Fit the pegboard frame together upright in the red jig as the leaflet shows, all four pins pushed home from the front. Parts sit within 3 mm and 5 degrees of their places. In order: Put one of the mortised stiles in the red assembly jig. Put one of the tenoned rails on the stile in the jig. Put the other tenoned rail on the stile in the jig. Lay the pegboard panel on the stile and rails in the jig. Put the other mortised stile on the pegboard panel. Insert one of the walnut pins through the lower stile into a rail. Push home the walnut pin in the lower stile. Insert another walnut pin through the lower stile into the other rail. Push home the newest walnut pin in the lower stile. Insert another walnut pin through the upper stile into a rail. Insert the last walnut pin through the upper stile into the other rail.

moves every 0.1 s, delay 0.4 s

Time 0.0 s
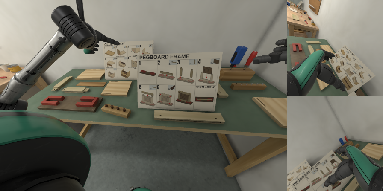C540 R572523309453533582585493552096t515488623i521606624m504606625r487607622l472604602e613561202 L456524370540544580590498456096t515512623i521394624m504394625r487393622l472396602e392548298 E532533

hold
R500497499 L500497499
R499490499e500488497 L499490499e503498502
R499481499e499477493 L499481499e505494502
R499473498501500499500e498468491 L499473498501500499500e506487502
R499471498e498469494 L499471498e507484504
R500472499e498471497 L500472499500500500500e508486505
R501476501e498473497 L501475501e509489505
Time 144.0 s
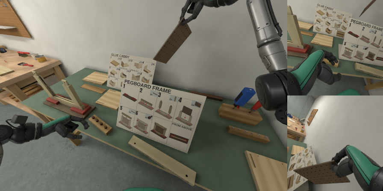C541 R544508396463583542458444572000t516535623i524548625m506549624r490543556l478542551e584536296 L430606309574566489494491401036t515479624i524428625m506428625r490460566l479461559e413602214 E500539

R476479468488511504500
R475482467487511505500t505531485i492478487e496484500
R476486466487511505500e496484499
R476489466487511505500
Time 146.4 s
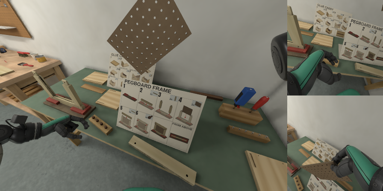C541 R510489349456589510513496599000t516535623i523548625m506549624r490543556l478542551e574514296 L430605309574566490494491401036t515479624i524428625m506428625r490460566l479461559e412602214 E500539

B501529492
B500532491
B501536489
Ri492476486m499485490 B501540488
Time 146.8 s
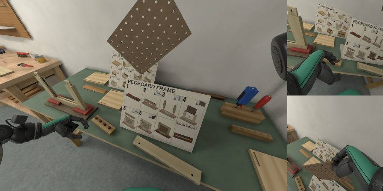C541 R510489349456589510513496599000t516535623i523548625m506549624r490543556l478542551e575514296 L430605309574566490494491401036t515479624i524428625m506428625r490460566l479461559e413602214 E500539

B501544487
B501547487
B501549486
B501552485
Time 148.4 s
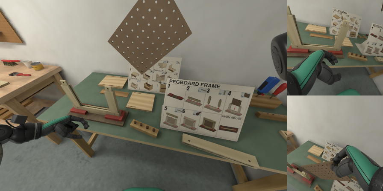C541 R510489349456589510513496599000t516534623i523547625m505549624r490543556l478542551e575514296 L430605309574566490494491401036t515479624i524428625m506428625r490460566l479461559e413602214 E500539

B501562482
B502560483
B502559483
B502557484
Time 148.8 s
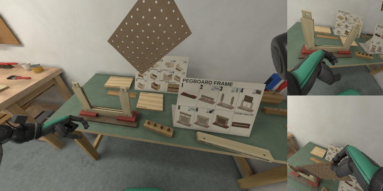C541 R510489349456589509513496599000t516534623i523547625m506549624r490543556l478542551e575514296 L430606309574566489494491401036t515479624i524428625m506428625r490460566l479461559e413602214 E500539

B501555484
B501552485
B501550486
B501547487
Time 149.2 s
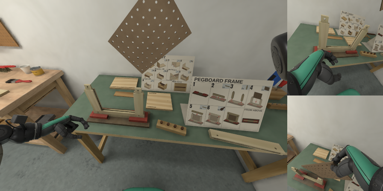C541 R510489349456589509513496599000t515534623i523547625m506548623r490543556l478542551e575514296 L430606309574566489494491401036t515479624i524428625m506428625r490460566l479461559e413602214 E500539

B501543487
B501540488
B501537490
B501533491
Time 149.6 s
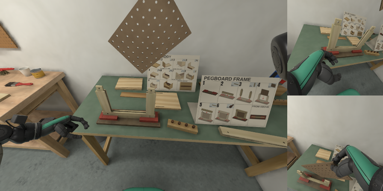C541 R510489349456589510513496599000t515534623i523547625m506548623r490543556l478542551e575514296 L430606309574566490494491401036t515479624i524428625m506428625r490460566l479461559e413602214 E500539

B501529492
B500525493
B500521494
B500517495
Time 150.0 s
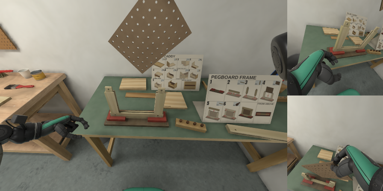C541 R510489349456589509513496599000t515534623i523547625m506548623r490543556l478542551e576514296 L430606309574566489494491401036t515479624i524428625m506428625r490460566l479461559e414602214 E500539

B500513496
B500509497
hold
hold
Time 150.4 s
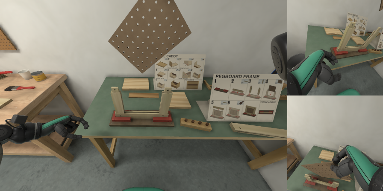C541 R510489349456589510513496599000t515534623i523547625m506548623r490543556l478542551e575514296 L430606309574566490494491401036t515479624i524428625m506428625r490460566l479461559e413602214 E500539

hold
Rt506532485i492476485m498487492
hold
hold
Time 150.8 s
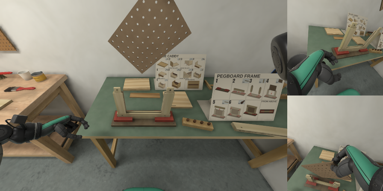C541 R510489349456589509513496599000t515534623i523547625m506548623r490543556l478542551e576514296 L430606309574566489494491401036t515479624i524428625m506428625r490460566l479461559e414602214 E500539

hold
hold
hold
R501506499e508503498 L503481512500500499500
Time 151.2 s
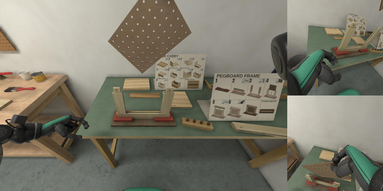C541 R510489349456589509513496599000t515534623i523546624m506548624r490543556l478542551e575514296 L430606309574566490494491401036t515479624i524428625m506428625r490460566l479461559e413602214 E500539

R500512499500499501500e513504497 L504462524
R500516501499499502500e513508498 L505451531501500498500
R501516501 L506452530501500498500
R500515500499499501500 L507452530501499497500
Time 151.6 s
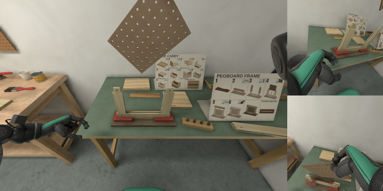C541 R510490349456589510513496599000t515534623i523546624m506548624r490543556l478542551e576515296 L430603310575566489494491401036t515479624i524428625m506428625r490460566l479461559e412602216 E500539

R501515499499499501500 L508452529501499497500
R500515499499499502500 L511452527502499496500
R500516499 L513452527502500496500
R500516500499499501500 L516453526502500495500
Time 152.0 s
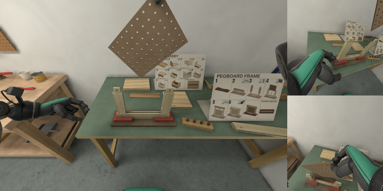C541 R510497349454589508512497599000t515534623i523546624m506548624r490543556l478542551e580519295 L433584323576564490494492401036t515479624i524428625m506428625r490460566l479461559e404598233 E500539

R501516500499499501500 L518453526502499495500
R501516500499499501500 L522454524502499494500
R501515499499499502500 L526455521502499493500
R500515499 L531458518502499493500
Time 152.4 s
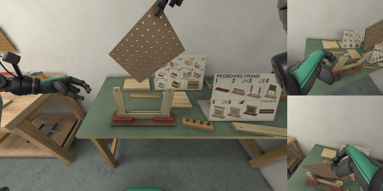C541 R510503349453588507511498599000t515534623i523546624m506548624r490543556l478542551e583524295 L438564334580560491493494400036t515479624i524428625m506428625r490460566l479461559e399591251 E500539

R500515499499499501500 L536461515502499493500e515490532
R500515499499499501500 L541465511502499493500
R501516500499499502500 L545468507502498493500
R501515500 L548470504502496493500
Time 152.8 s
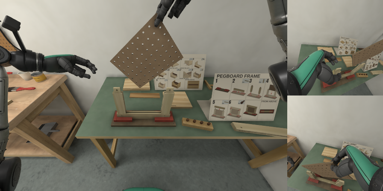C541 R510510349451587505509499600000t515534623i523546624m506548624r490543556l478542551e586529295 L449546343585553493494497400036t515479624i524428625m506428625r490460566l479461559e400584266 E500539

R500514499500499501500 L546473502501495494500
R500509499 L530483501
L512493499
hold
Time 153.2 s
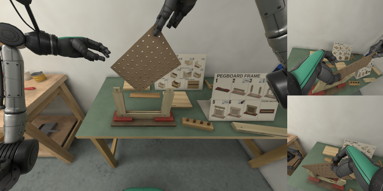C541 R510516349449586504508500600000t515534623i523546624m506548624r490543556l478542551e588534294 L467532347589545496496499400036t515479624i524428625m506428625r490460566l479461559e408580277 E500539

hold
hold
L500500500
R501499499
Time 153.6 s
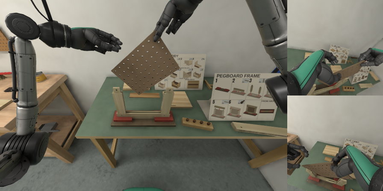C541 R510519349449586504508500600000t515534623i523546624m506548624r490543556l478542551e588536294 L474528347591542499499500400036t515479624i524428625m506428625r490460566l479461559e410579280 E500539

R501499499
R501499499
hold
hold
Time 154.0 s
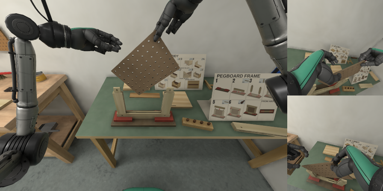C541 R510519349449586504507500600000t515534623i523546624m506548624r490543556l478542551e589536294 L474528347591542499499500400036t515479624i524428625m506428625r490460566l479461559e410579280 E500539

hold
L506506498500499498500
L512512497500498497500
L515514496501498497500
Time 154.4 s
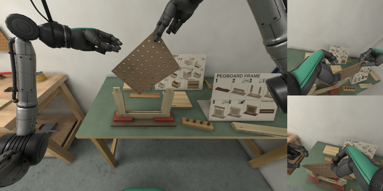C541 R510519349449586504507500600000t515534623i523546624m506548624r490543556l478542551e589536294 L474528347591542499499500400036t515479624i524428625m506428625r490460566l479461559e411579280 E500539

L515512497501499498500
L515510498500499498500
Rm498488493 L515507499
L514506499
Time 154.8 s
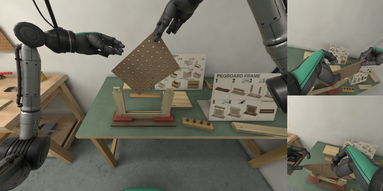C541 R510519349449586504507500600000t515534623i523546624m506548624r490543556l478542551e589536294 L478531347592539501501500400036t515479624i524428625m506428625r490460566l479461559e412583277 E500539

L513505500
L508503500
hold
hold
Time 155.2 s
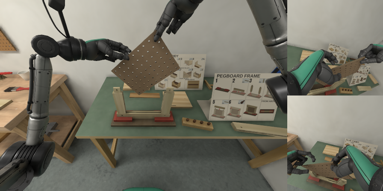C541 R510519349449586504507500600000t515534623i523546624m507549624r490543556l478542551e589536294 L484535346593538502502500400036t515479624i524428625m506428625r490460566l479461559e415586276 E500539

L500500499
hold
hold
Lt500496500i500505500m500505500
hold
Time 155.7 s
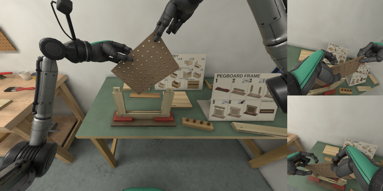C541 R510519349449586504507500600000t515534623i523546624m507549624r490543556l478542551e589536294 L486536346593538502502500400036t515479624i524428625m506428625r490460566l479461559e415586276 E500539

Li500505500m500505500
Lt500497500i500505500m500505500
Li500505500m500505500
Lt500497500i500505500m500505500
Lt500497500i500505500m500505500
Lt499497500i500505500m500505500
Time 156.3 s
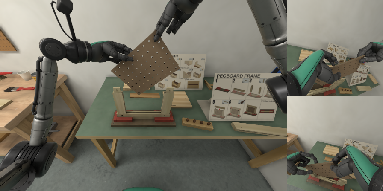C541 R510519349449586504507500600000t515534623i523546624m507549624r490543556l478542551e589536294 L486536346593538502502500400027t515475624i524433625m506433625r490460566l479461559e415586276 E500539

Lt499497500i500505500m500505500
Lt500496500i500505500m500505500
Lt500496500i500506500m500505500
Rt507533485 Lt500496501i500506500m500505500
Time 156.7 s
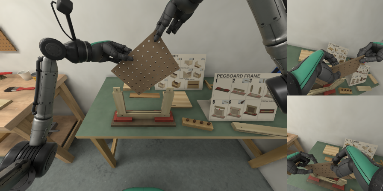C541 R510519349449586504507500600000t515534623i523546624m507549624r490543556l478542551e589536294 L486536346593538502502500400017t516472624i524439625m506440625r490460566l479461559e415586276 E500539

Lt500496501i500505500m500505500
Lt500495500i500502499
Lt500493499
Lt501484495i497509497m499507496r500500499l500500499
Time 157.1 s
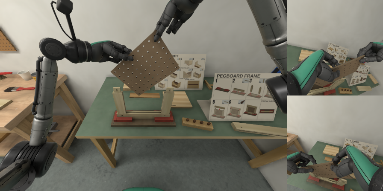C541 R510519349449586503507500600000t515534623i523546624m507549624r490543556l478542551e589536294 L486536346593538502502500400007t515468624i524445626m506446626r490460566l479461559e415586276 E500539

Lt504470486i495517493m498514491r500500497l500500497
Lt506460477i493523488m498520486
Lr500500497l501500497
Li493522489m497520488r500500497l501499498
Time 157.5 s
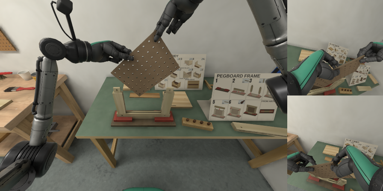C541 R510519349449586503507500600000t515533623i523546624m507549624r490543556l478542551e589536294 L486536346593538502502500400002t515465625i524447626m507448626r490460566l479461559e415586276 E500539

Ll501499498
Lt505461478r500500497l500500498
hold
Rt504518494i496488494m499493496 Lr500499497l500500498
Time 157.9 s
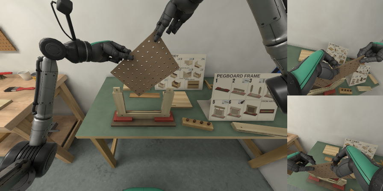C541 R510519349449586503507500600000t515533623i523546624m507549624r490543556l478542551e589536294 L486536346593538502502500400000t515463624i524449626m506449625r490460563l479461556e415586276 E500539

Rt501500500i500500501m500499500
Rt500499500i500501500m500501500
Rt500499500i500502500m500502500 Lr500499498l500499499
Rt500499499i500502500m500503499
Rt501499499i500503500m500503500
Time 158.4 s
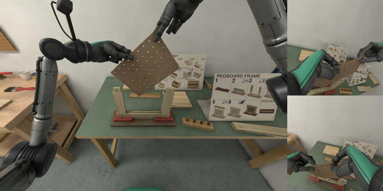C541 R510519349449586503507500600000t515533624i523546624m507549624r490543556l478542551e589536294 L486536346593538502502500400000t515463624i525449626m506450625r490459559l479460553e415587276 E500539

Rt501493500i501513501m500512501r500498504l501498502 Lr499499499l500499499
Rt500488501i501519501m500517501r500499503l501498503
Rt500488501i500517501m499514501r500498507l500498505
Rt500495500r500500504l500499504
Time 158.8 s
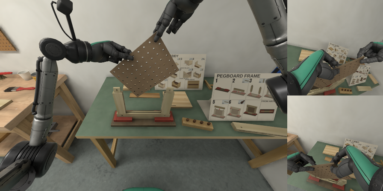C541 R510519349449586504507500600005t515530623i523549624m507551624r490543556l478542551e589536294 L486536346592538502502500400000t515463624i525449626m506450625r490458557l478459552e415586276 E500539

Rt500502500m499503500r500500504
Rt500505500i500501500r500500502l501500502
Rt500505500m500501500r500500502
Rt500504500l500500502
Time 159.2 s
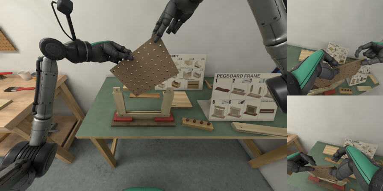C541 R510519349449586504507500600034t515518624i524567625m507568625r490541561l478539555e589536294 L486536346592538502502500400000t515463624i525450626m506450625r490458556l478458551e415586276 E500539

Rr500499501
Rr500499501
Rr500499501
R504493499
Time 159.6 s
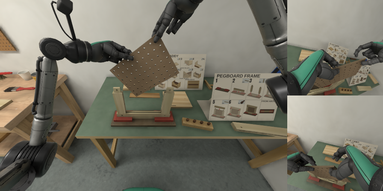C541 R510519349449586504507500600032t515522624i523569626m506569625r490541564l479539558e589536294 L486536346592538502502500400000t515463624i525450626m506450625r490458556l478458551e415586276 E500539

R510482499t499502500r500500501
R517476496499498502500
R522478492497494504500e510493494
R526488487495490506500t500500501e517503490 L501496504500500501500
R528501484494487509500t500499500 L503489512500500503500
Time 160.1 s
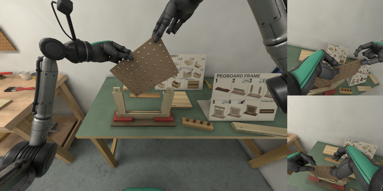C541 R511517349449586503507500600031t515524624i523569626m506570625r490540565l478539559e589535294 L486536346592538502502500400000t515463624i525450626m506450625r490458556l478458551e415586276 E500539

R530516482494486511500 L505484518500501505500
R532526480495487513500 L505482520500501506500
R533533479496489514500 L504483519500500507500
R532537477496492513500 L504483518500500507500
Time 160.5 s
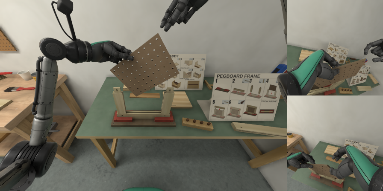C541 R520510345444583495498505600029t514525625i523569626m506570625r490540566l478539559e595536290 L486535348592539502502500400000t515463624i525450626m506450625r490458556l478458551e416584279 E500539

R530540477497495512500 L504482518500500507500
R529543478498498511500 L505482518500500507500
R527544479499500509500 L505483517500500507500
R524543481499501506500e518522446 L505486515500500507500
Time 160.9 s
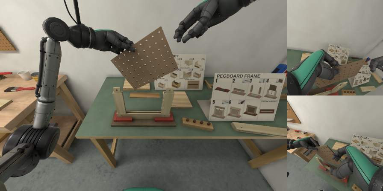C541 R532521336432571480480509598030t514524624i523569626m506570625r490540566l478539559e608551277 L488529355588547501501500400000t515463624i525450626m506450625r490458556l478458551e418574288 E500539

R522543482499502505500e506528453 L505488512500500508500
R521545483499503504500e497535457 L505490508500500508500
R521547482499503502500e491537457 L506492504500500508500
R521548482500503500500 L506496500500500509500
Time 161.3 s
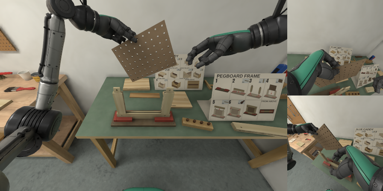C541 R543537327424561477477507597030t514524624i523569625m506570625r490540566l478539559e618562254 L490523363583556499500499400000t514463624i525450626m506450626r490458556l478458551e421562295 E500539

R520548483500504499500 L506498496500500509500t507461478i492522488m498520486r500499500
R519549484500504499500 L506502492500500508500
R518549485499504498500 L506504488500500508500
R517550485499504496500 L506507485500500508500
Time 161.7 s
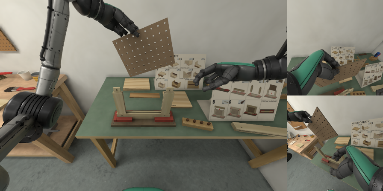C541 R552556320420557481481507598030t514524624i523569626m506570625r490540566l478539559e615577236 L492520366576565499499499400000t514463624i525450626m506450626r490458556l478458551e424554299 E500539

R516550485499504495500 L505509483500500509500
R515550486499504495500 L506510480500501509500
R514549488500503495500 L506510479500501508500
R513550488500502494500 L505512479500501507500
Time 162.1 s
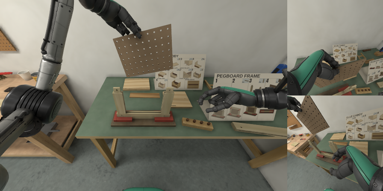C541 R560575315420558486488507599030t514524624i523569626m506570625r490540566l478539559e607587221 L494521362567574499499499400000t515463624i524450625m506450625r490457556l478458551e424552299 E500539

R511543490499502495500 L504511482499500506500
R506525494 L502506490499500504500
hold
L500499500
